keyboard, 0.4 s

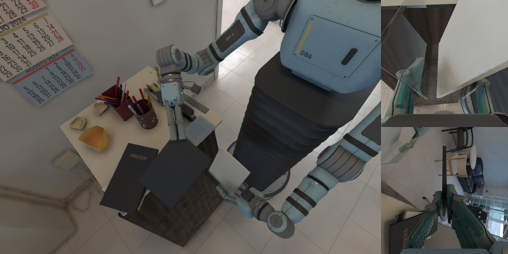R -78 481 263, 8 53 -85, -7 -84 -53, 7. L 88 753 173, -53 56 63, 76 -1 65, 70. Camera 1661, -7 86 51, 100 8 0

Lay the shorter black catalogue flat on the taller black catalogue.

R> a25 f15 s19 q4 j29 x7 L> x9
